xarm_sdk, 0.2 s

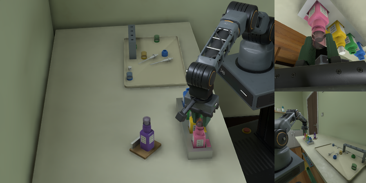R 504 361 136, -12 -10 -99, 59 -81 1, 25. Base. Camera 1086 1373 1082, -27 -76 -58, -93 36 -3
arm.set_servo_cartesian([503.5, 361.4, 136.4, 179.5, 8.9, 35.7])
arm.set_gripper_position(223)
base.move(0.0, 0.0, 0.0)

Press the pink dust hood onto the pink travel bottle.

arm.set_servo_cartesian([503.7, 361.6, 131.9, 179.5, 8.8, 35.7])
arm.set_gripper_position(4)
